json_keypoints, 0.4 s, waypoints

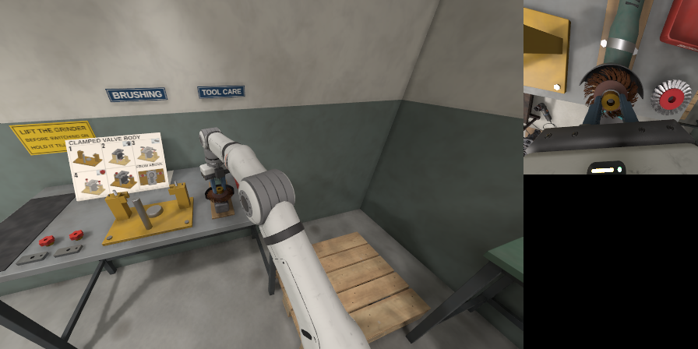R 592 427 926, 0 0 -100, 68 -73 0, 31. Base. Camera 13 163 1367, 85 12 -52, 14 -99 0
{"arm": {"points": [591.3, 427.3, 1045.9, 574.4, 445.6, 925.8, 609.2, 408.6, 926.0]}, "base": [0.0, 0.0, 0.000]}

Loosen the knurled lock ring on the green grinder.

{"arm": {"points": [592.4, 427.3, 1045.5, 581.8, 425.2, 925.6, 601.5, 428.5, 925.5]}, "base": [-0.9, 0.0, 0.000]}
